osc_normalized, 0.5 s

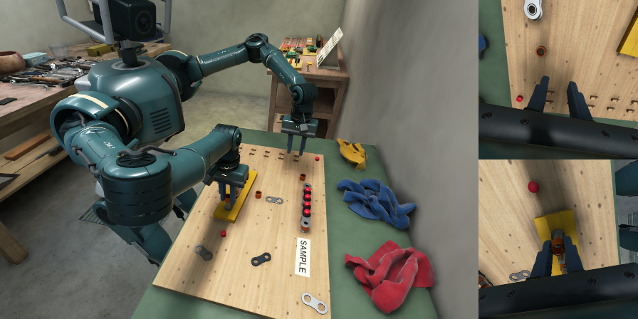R 339 -116 925, 0 0 -100, -99 10 0, 20. L 516 131 963, 1 -1 -100, -99 10 -1, 31. Base. Camera 492 -609 1444, -19 78 -59, 97 24 1

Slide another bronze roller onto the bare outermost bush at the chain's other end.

[0.000, 0.000, -0.033, -0.004, 0.021, -0.001, 0.99, 0.000, 0.000, 0.000, 0.000, 0.000, 0.000, 0.44, 0.000, 0.000, 0.000]
